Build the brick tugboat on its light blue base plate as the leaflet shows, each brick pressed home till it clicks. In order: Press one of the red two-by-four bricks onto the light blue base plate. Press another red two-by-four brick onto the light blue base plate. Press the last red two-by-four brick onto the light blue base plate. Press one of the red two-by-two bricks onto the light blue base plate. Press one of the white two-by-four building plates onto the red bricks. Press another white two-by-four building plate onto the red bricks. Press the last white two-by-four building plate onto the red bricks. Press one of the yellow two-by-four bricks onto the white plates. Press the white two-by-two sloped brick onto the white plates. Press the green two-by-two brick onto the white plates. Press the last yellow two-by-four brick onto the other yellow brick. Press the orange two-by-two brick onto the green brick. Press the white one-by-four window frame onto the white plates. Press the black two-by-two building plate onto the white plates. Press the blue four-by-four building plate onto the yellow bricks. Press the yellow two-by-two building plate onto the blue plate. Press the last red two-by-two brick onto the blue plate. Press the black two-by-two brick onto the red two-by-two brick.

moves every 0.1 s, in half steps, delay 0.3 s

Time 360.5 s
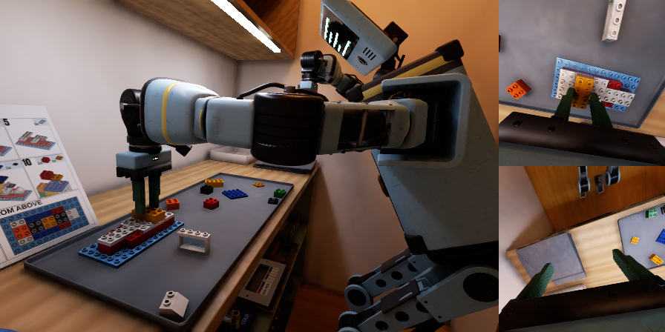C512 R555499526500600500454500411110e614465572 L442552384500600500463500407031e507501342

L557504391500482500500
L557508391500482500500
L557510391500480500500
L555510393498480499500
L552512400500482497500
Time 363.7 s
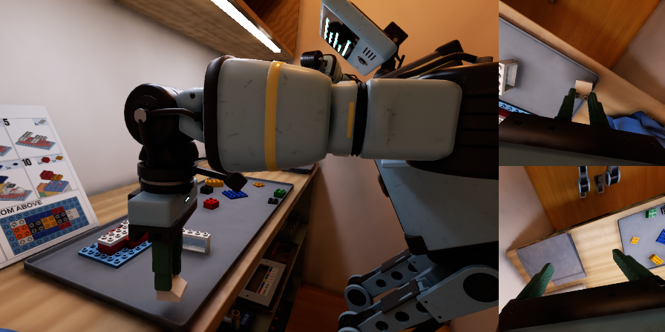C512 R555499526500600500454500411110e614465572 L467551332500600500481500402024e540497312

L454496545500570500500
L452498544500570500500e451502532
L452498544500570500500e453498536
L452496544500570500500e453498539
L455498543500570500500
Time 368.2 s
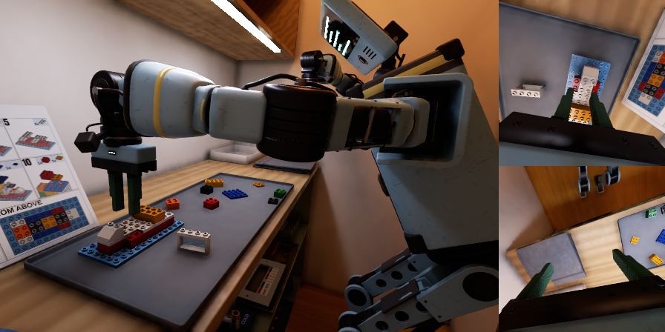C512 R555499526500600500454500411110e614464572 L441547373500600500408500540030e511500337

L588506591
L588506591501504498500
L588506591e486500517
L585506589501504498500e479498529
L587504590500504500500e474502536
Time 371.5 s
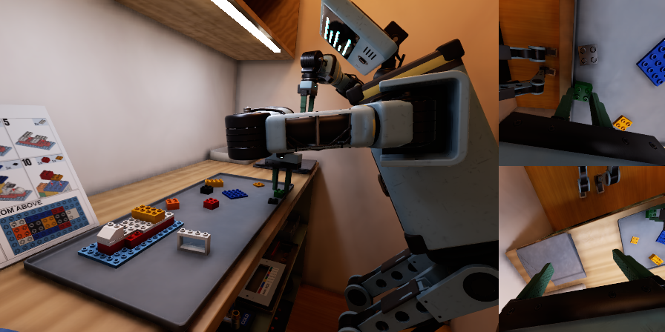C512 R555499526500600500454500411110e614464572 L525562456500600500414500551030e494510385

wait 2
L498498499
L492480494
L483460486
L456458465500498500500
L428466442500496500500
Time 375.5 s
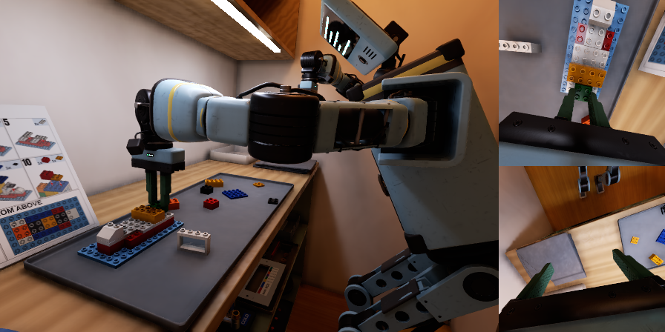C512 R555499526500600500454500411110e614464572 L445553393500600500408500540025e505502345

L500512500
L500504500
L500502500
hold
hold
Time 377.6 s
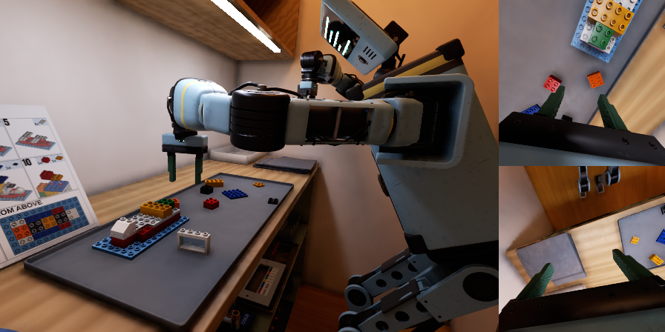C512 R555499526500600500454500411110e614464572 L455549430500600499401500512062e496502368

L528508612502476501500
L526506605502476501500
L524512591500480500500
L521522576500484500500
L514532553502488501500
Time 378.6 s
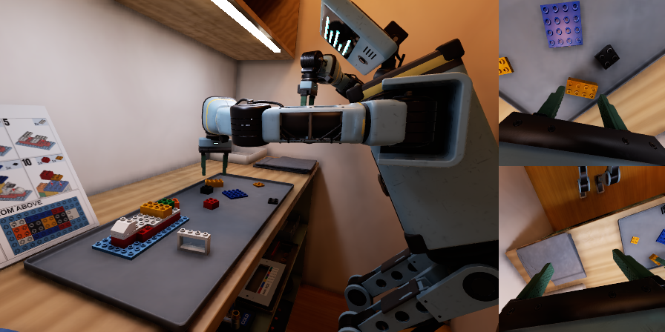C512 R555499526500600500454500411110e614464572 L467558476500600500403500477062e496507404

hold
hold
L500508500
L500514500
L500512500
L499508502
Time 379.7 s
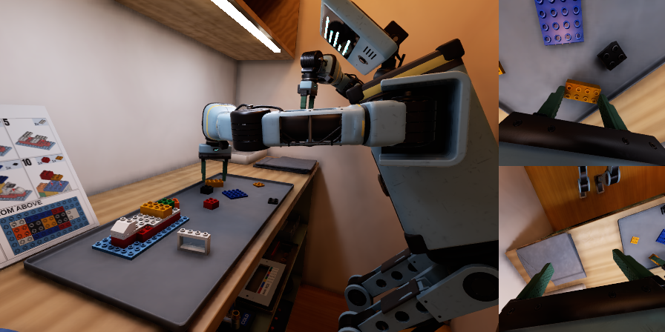C512 R555499526500600500454500411110e614464572 L467561476500600500403500477062e496508404

L501496498
L499478492500502500500e496482492
L493460479500504500500
L484454446500510500500
L478462413500518500500
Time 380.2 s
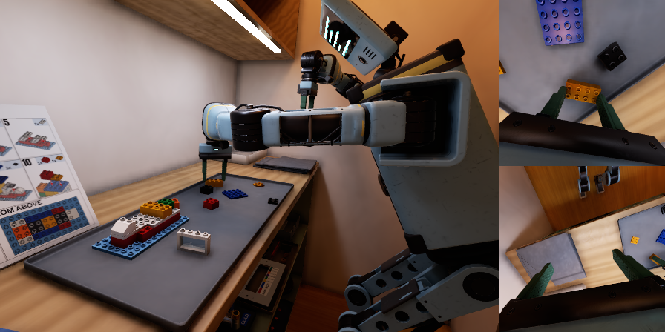C512 R555499526500600500454500411110e614464572 L467559475500600500403500477057e495507403

L471468392500522500500
L469476385498522499500e500486405
L469480385500524497500e506486407
L469480385500524497500e511486409
L469480382498524499500
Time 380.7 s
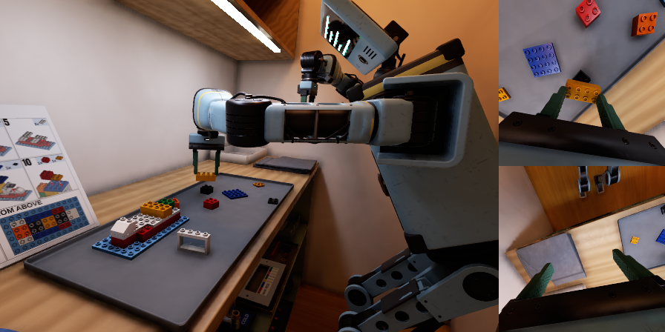C512 R555499526500600500454500411110e614464572 L460550452500600500400500493057e494502382

L469480382500524500500
L469478385500522500500
L469480382498522499500
L471482389498522499500
L472484398500520500500
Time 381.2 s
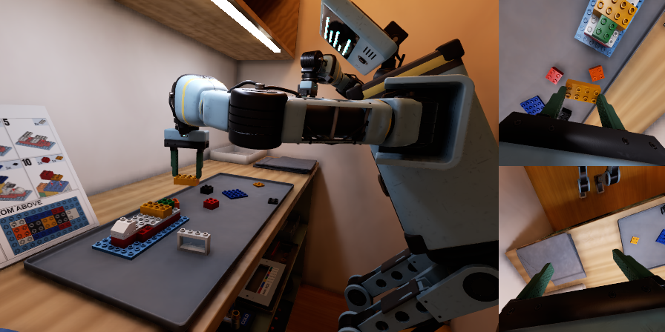C512 R555499526500600500454500411110e614464572 L452544420500600500401500516057e498500359

L476496414499518502500e520490459
L481510428499514502500
L488524454500510500500
L495532478
L498522493
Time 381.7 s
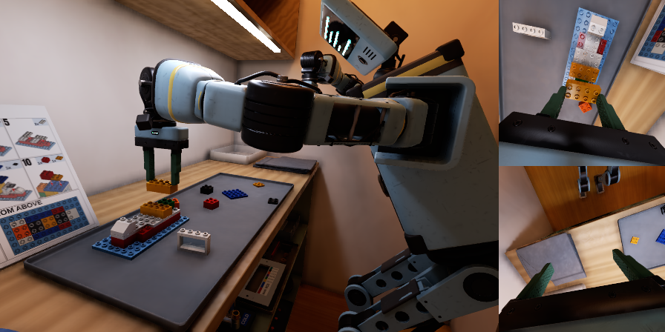C512 R555499526500600500454500411110e614465572 L444542395500600500406500534057e504498346

hold
hold
hold
hold
hold
hold
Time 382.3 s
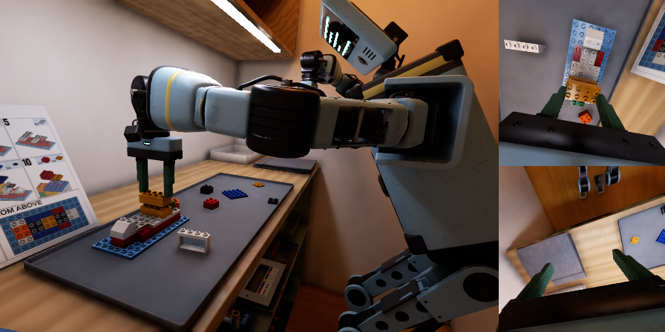C512 R555499526500600500454500411110e614465572 L444546392500600500406500535057e505500345

L502502501
L503504500500502500500
L501504498
L500506500
L500508500
L500510500
L500522500
L500536500
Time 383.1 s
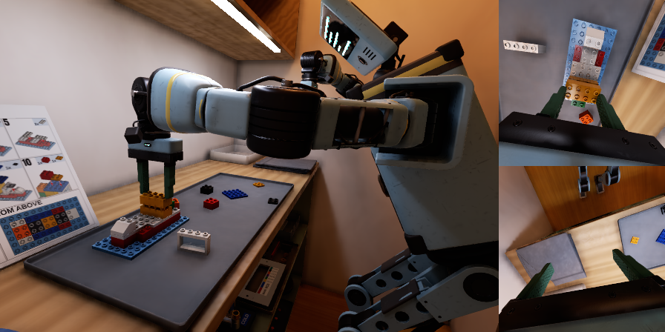C512 R555499526500600500454500411110e614465572 L444548392500600500407500536057e505500345

L500538500
L498530499
L498516499
L500504500
L500502500
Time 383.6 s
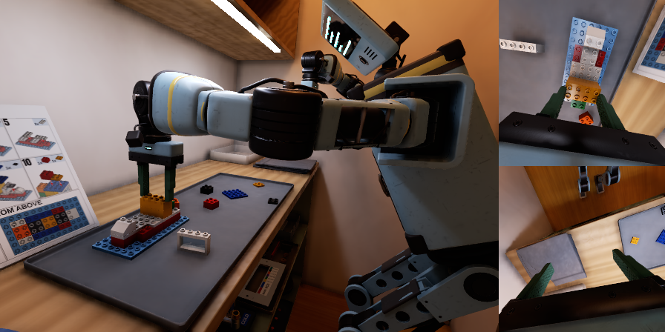C512 R556499526500600500454500411110e614465572 L444549392499600500407499536057e505501345

hold
L500502500
hold
L500502500498500499510
L500502500498500499505
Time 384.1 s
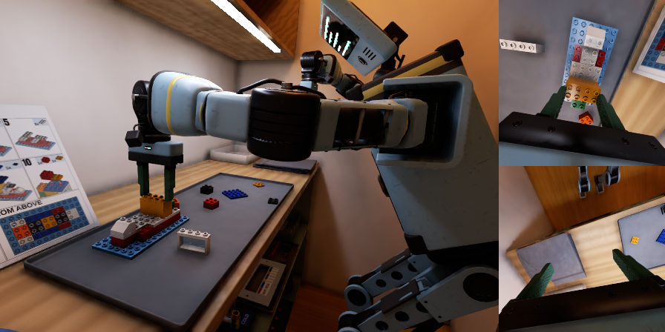C512 R555499526500600500454500411110e614465572 L444549392500600500407500536057e505501345

L500500500
L500498500
L499492502500502500500
L501480511500510500500
L501474527500520500481
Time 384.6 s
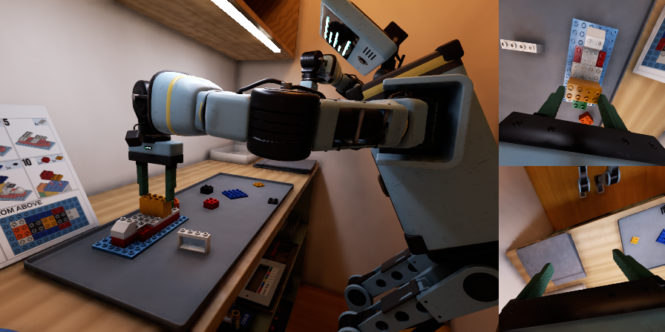C512 R555499526500600500454500411110e614465572 L444549392500600500407500536062e505501345

L501490552500538500500
L502514574500554500500
L502532584501562498500e478508549
L502536581500560500500e479508552
L502538571500554500500e482512547
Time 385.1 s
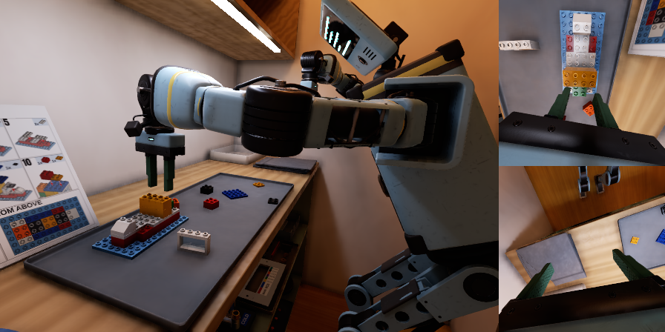C512 R555499526500600500454500411110e614465572 L444546402500600500420500561043e502501351

L502540555500544500500e484512539
L501534537500530500500e491514527
L501530521500516500500e496512515
L500518510e499508507
L500508503e502506501
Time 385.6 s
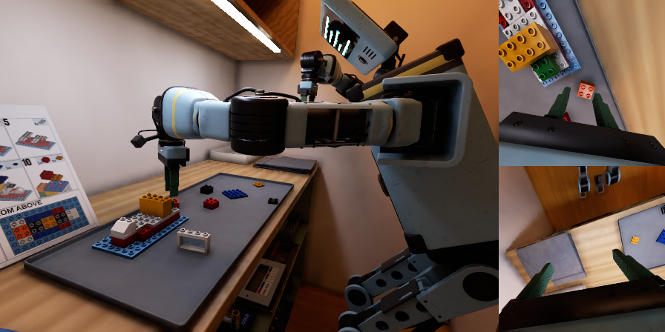C512 R555499526500600500454500411110e614464572 L445556420500600499455501589043e497504363

Le501498498
hold
hold
hold
hold
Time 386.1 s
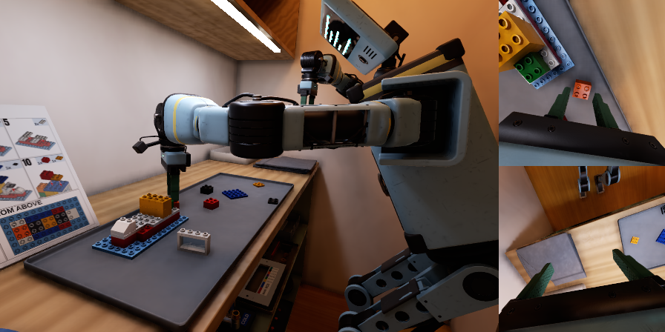C512 R555499526500600500454500411110e614464572 L445559421500600500458500591043e497505364

L501514498
L501526498500502500500
L500524500
L499512502
L500504500
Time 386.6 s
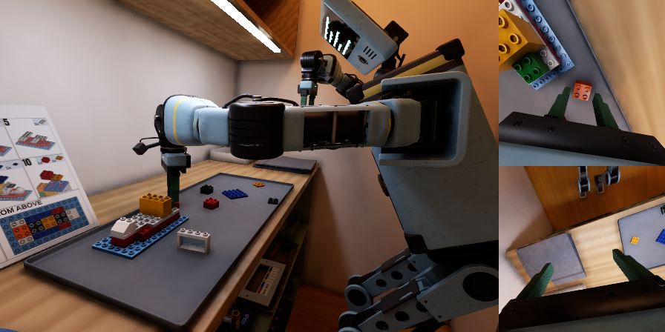C512 R555499526500600500454500411110e614464572 L445561421500600500458500591043e497506364

L500502500500500500478
L500500500
hold
hold
L500496500
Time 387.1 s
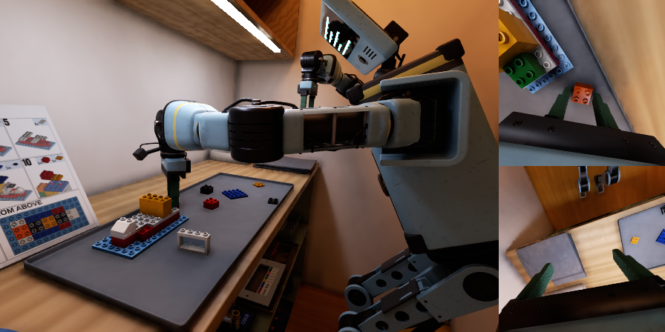C512 R555499526500600500454500411110e614464572 L445563421500600500458500591031e497507364

L501478498500498500500
L501456496500494500500
L501436483500480500500
L502430466500462500500
L503446451500448500500
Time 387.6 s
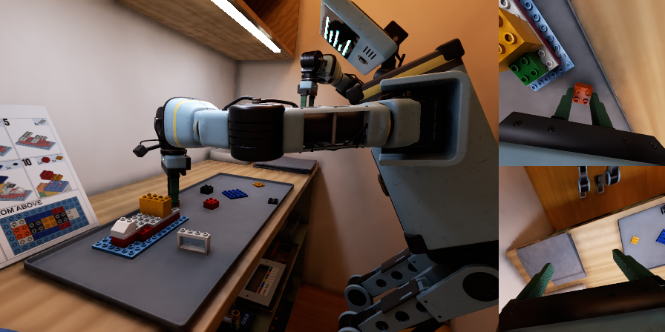C512 R555499526500600500454500411110e614464572 L445558421500600500456500590031e497505363

L504468444500440500500e514484460
L502484443500436500500e517490460
L503492446500438500500e519496461
L504506457500450500500e515500468
L504516470500466500500
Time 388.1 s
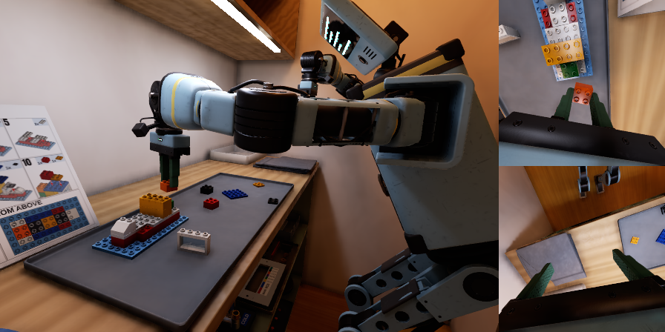C512 R555499526500600500454500411110e614464572 L446546408500600500419500559031e501500354

L501512483498482499500
hold
L500500500500500500500
hold
L500500500
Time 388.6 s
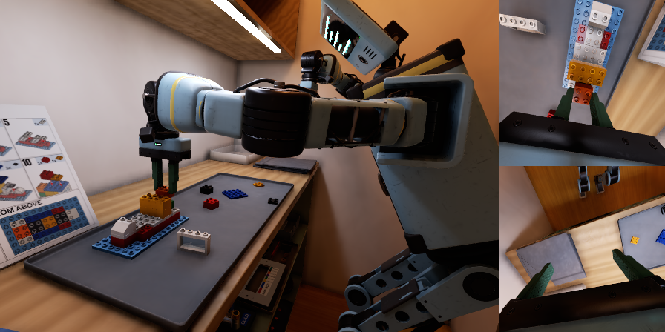C512 R555499526500600500454500411110e614464572 L446548400500600500406501534031e503500349

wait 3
L498504496
L498508493
L498510493
L500508497
L500506500
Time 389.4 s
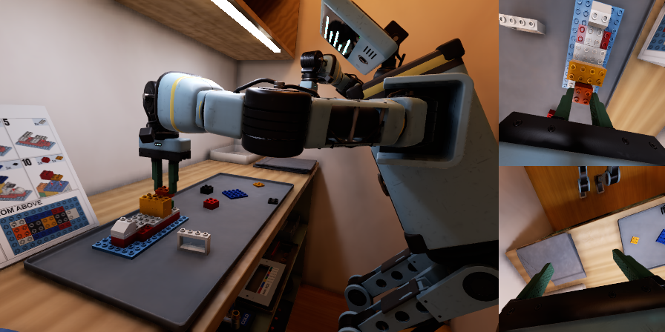C512 R555499526500600500454500411110e614464572 L446548400500600500406500534031e503501348

L500510500
L500520500
L500530500
L500532500
hold
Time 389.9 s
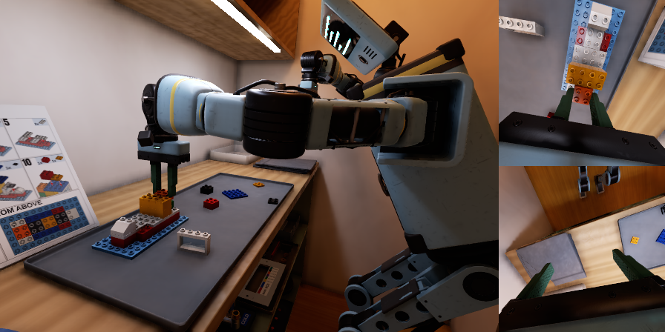C512 R555499526500600500454500411110e614464572 L446549399500600500406500534031e503501348

hold
L500512500
L500502500
L500500500
L500500500500500500510
L500500500500500500508
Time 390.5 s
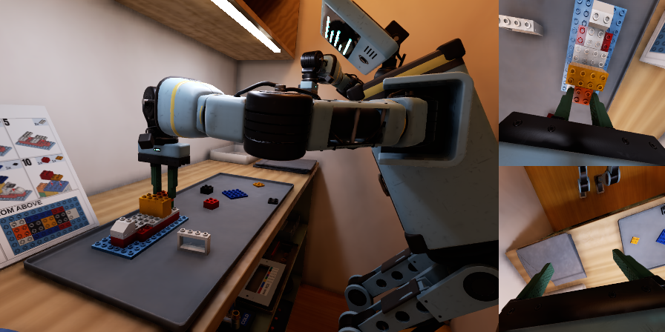C512 R555499526500600500454500411110e614464572 L446551399500600500406500534031e503502348

L500500500
hold
hold
L500496500
L500488500
L500468500
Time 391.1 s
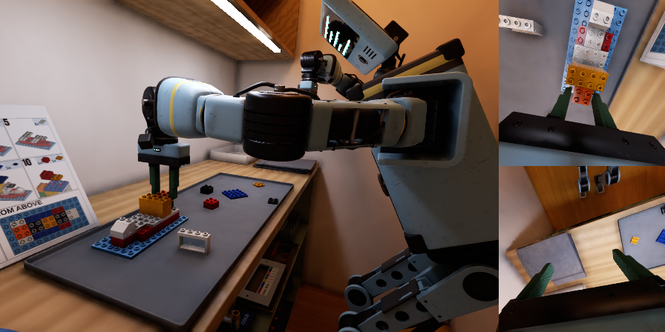C512 R555499526500600500454500411110e614464572 L446551399500600500406500534039e503502348

L503448497500494500488
L513440484500474500500
L525446469500452500500
L531472458500438500500
L533500452500432500500e530496453
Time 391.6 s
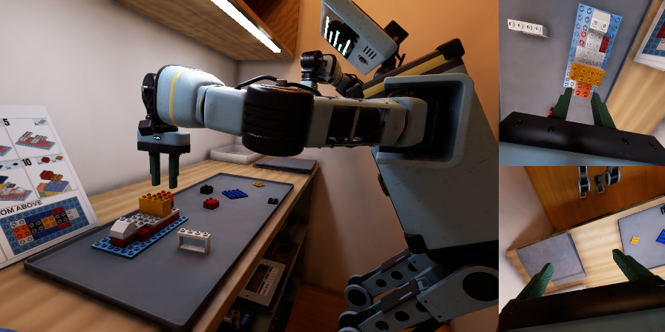C512 R555499526500600500454500411110e614464572 L447541398500600500403500526026e504499347

L534516451500428500500e536498449
L535522454500428500500
L536524452500428500500
L536524452500430500500
L535524454500430500500
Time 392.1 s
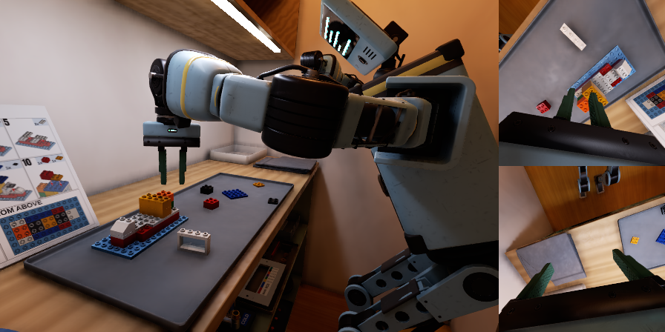C512 R555499526500600500454500411110e614464572 L456540386500600500407500463027e513498334

L535524454500430500500
L535528454500430500500
L532534457500434500500
L524540468500452500500
L513538480500472500500
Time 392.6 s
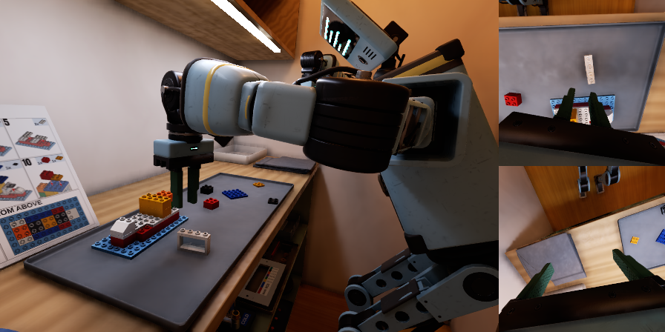C512 R555499526500600500454500411110e614464572 L466547372500600500451500413027e525499322

L505522491500488500500
L503508497500496500500
hold
hold
hold
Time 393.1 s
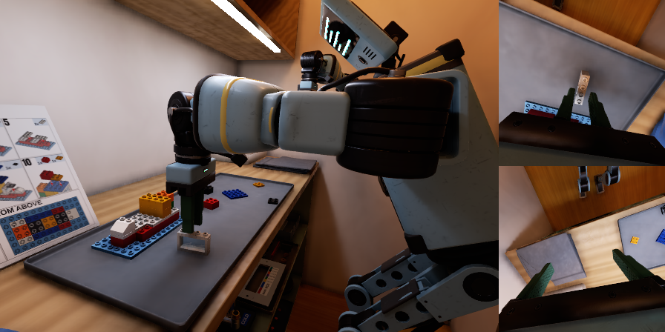C512 R555499526500600500454500411110e614464572 L469554367500600500474500403027e530499319

L500510500
L502522501
L502526501
L500522500
L500516500
L500510500
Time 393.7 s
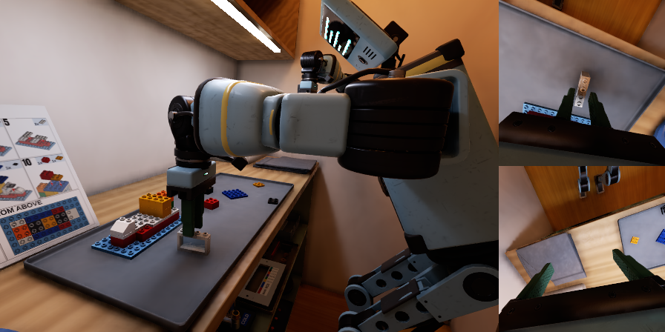C512 R555499526500600500454500411110e614464572 L470557368500600500474500403027e530500319

hold
L500502500500502500481
hold
hold
hold
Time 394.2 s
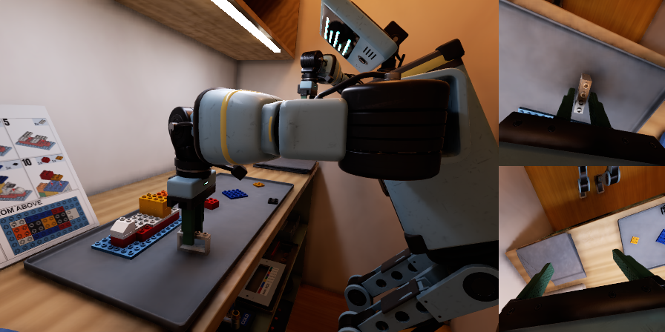C512 R555499526500600500454500411110e614464572 L470560368500600500474500403026e530500319

L497496500
L489480504
L477464512
L449456525500504500500
L423454538500506500500e433498554
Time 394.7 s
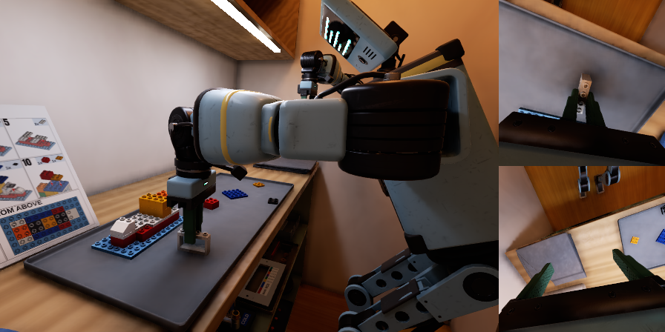C512 R555499526500600500454500411110e614464572 L469560368500600500474500404015e529500319

L412458542500506500500
L413464541499508502500
L424478537
L437492531500504500500
L457512519500504500500
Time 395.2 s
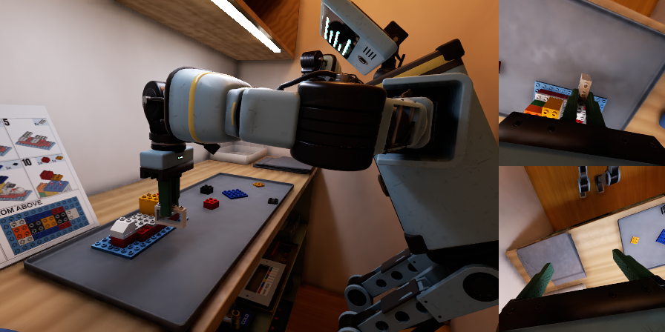C512 R555499526500600500454500411110e614464572 L452548376500600500469500405015e513500334

L477526510
L492522504
hold
L500500500
hold
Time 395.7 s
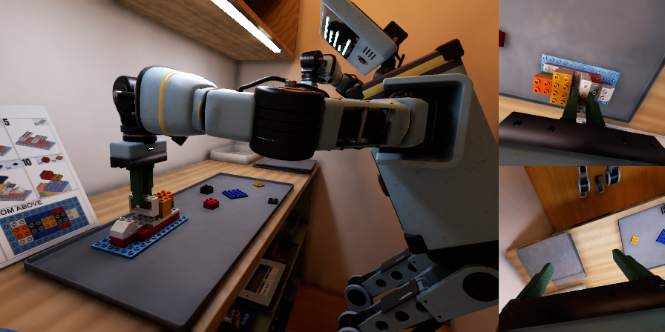C512 R555499526500600500454500411110e614464572 L439549382501600500466500406015e506501344

hold
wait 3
L500504500
L500506500
L498506499
L498506499
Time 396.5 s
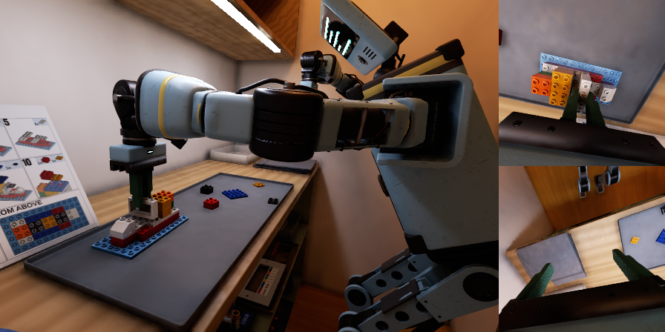C512 R555499526500600500454500411110e614464572 L439550382500600500466500406015e506501344

L500506500
L500508500
L500516500
L501526498
L501526498
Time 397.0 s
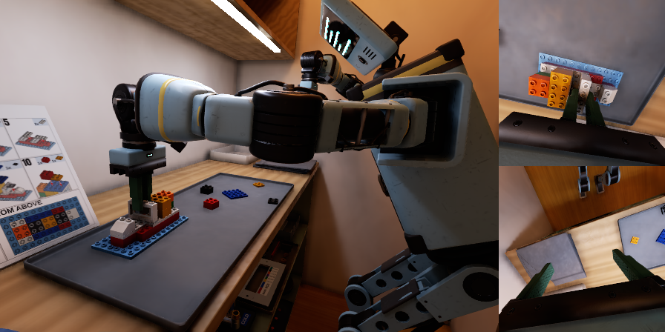C512 R555499526500600500454500411110e614464572 L439551382500600500466500406015e506502344

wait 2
L500510500
L500502500
L500500500
L501500498500500500510
L501500498500500500508
